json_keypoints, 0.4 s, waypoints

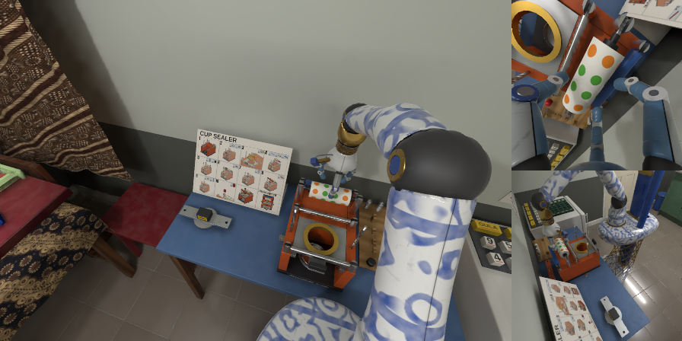R 561 82 1036, 1 1 -100, 100 2 1, 69, tips 0 -55 147, 31 19 146, -31 19 146. Base. Camera 16 176 1605, 66 21 -72, 31 -95 0
{"arm": {"points": [560.7, 81.5, 1155.7, 516.8, 81.5, 1035.4, 605.9, 82.9, 1035.9], "thumb": [0.0, -54.5, 146.8], "index": [31.2, 19.5, 146.3], "middle": [-31.1, 19.1, 146.0]}, "base": [0.0, 0.0, 0.000]}

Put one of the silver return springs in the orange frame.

{"arm": {"points": [561.2, 81.7, 1167.4, 504.0, 81.4, 1047.3, 618.8, 83.2, 1047.5], "thumb": [0.0, -57.8, 146.8], "index": [46.6, 27.0, 147.2], "middle": [-46.5, 26.6, 146.9]}, "base": [0.2, 0.0, 0.000]}
